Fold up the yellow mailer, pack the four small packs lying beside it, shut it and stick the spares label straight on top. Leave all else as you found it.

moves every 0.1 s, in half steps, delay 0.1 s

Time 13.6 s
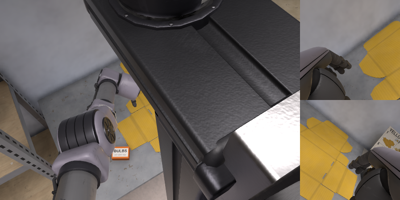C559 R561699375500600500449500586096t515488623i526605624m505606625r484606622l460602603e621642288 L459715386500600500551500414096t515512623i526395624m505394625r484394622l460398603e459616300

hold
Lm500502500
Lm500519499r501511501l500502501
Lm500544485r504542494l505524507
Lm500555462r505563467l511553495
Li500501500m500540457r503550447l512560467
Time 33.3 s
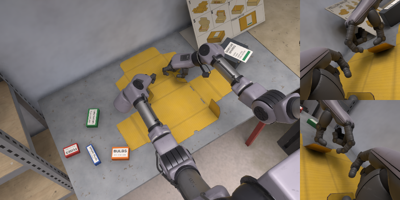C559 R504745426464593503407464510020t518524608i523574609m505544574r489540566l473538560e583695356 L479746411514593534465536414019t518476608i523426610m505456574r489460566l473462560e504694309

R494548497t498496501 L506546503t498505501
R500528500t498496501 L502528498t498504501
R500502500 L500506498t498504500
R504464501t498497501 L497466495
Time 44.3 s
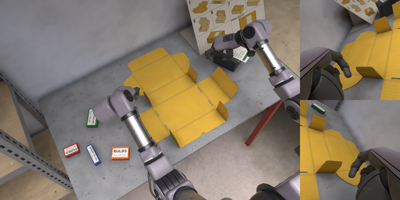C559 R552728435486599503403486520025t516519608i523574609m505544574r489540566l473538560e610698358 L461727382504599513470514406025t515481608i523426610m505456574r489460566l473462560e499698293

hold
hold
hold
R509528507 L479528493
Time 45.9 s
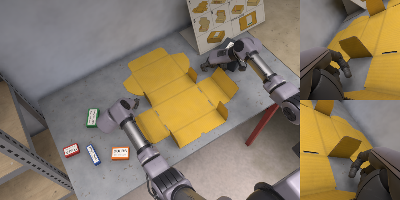C559 R551752435486599503403486521025t516519608i523574609m505544574r489540566l473538560e609699356 L459751382504599513469514406025t515481608i523426610m505456574r489460566l473462560e498698293

R502498500
hold
hold
hold
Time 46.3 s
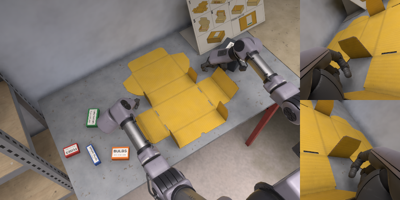C559 R551751435486599503403486521025t516519608i523574609m505544574r489540566l473538560e609699356 L459752382504599513469514406025t515481608i523426610m505456574r489460566l473462560e498698293

R492510497 L507510505
R487522492 L515520510
R483526492 L519526511
R483528490 L521530509
R480530481 L525532505t501500500
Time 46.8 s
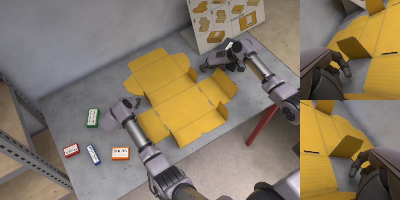C559 R549753435486599504403486520026t515518608i523574609m505544574r489540566l473538560e607698356 L460753385504599513469514406026t514482608i523426610m505456574r489460566l473462560e500697295

R479530473 L530530504t501500500
R480526471 L530522504
R477514479 L517502506
R484508488
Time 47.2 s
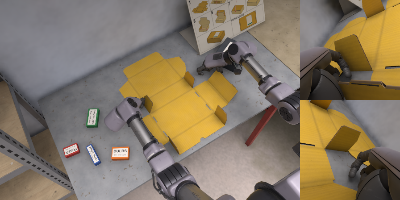C559 R546756433487599502403487520026t515518608i523574609m505544574r489540566l473538560e605698355 L465757386505599513469514406026t515482608i523426610m505456574r489460566l473462560e502698296

L506502501t501499501i500499500
Lt500499500
Rt501501500 L502502498i500498500
hold
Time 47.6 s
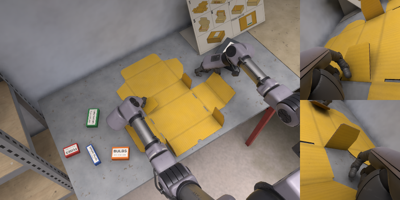C559 R544756432486599503403486520026t515518608i523574609m505544574r489540566l473538560e604698354 L466757387504599513469514406025t516482608i523427609m505456574r489460566l473462560e503698296

hold
Li500498501
R501498496500498500500 L484490498500498500500
R508482503500494500500 L454468498500492500500t500501501
